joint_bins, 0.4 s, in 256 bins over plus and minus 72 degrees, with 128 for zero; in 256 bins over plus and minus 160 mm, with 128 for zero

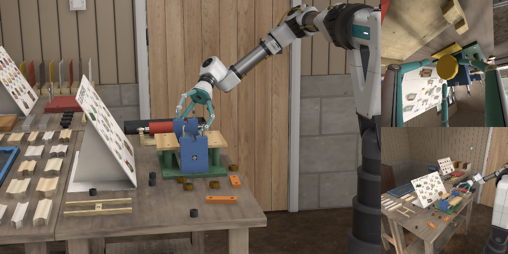R joints 64 92 -99 87 -12 50 16, 500 -450 73, 46 68 -56, -43 73 53, 86, tips 0 -50 200, 43 25 200, -42 25 200. Torso joints 332. Base. Camera 754 1628 588, -13 -96 -24, -99 14 -2

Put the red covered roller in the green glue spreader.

138 121 152 118 64 152 193 129 128 129 128 126 128 128 130 128 128 128 128 128 128
